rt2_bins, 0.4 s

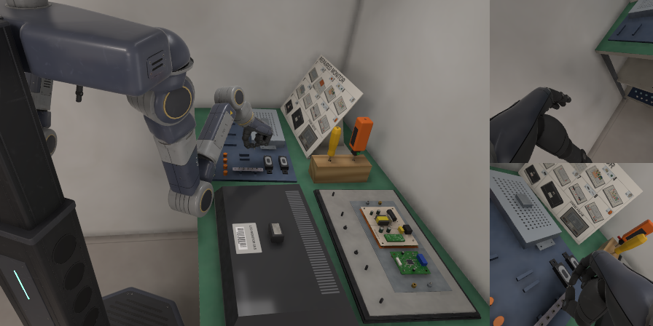R 473 -323 89, 1 0 -100, 70 -71 0, 0, tips 18 35 106, 19 54 107, 6 45 63, -10 43 56, -22 42 51. L 418 253 202, 0 0 -100, -100 0 0, 96, tips 15 12 123, 21 -106 124, 4 -106 125, -13 -107 122, -28 -104 102. Base. Camera -455 -523 689, 79 20 -57, 29 -95 7

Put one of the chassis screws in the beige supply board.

0 116 52 128 128 129 108 255 128 128 128 128 128 128 128 128 128 128 128 128 128 128 128 128 128 128 128 128 128 0 128 128 128 128 128 128 128 128 128 128 128 128 128 128 128 128 128 128
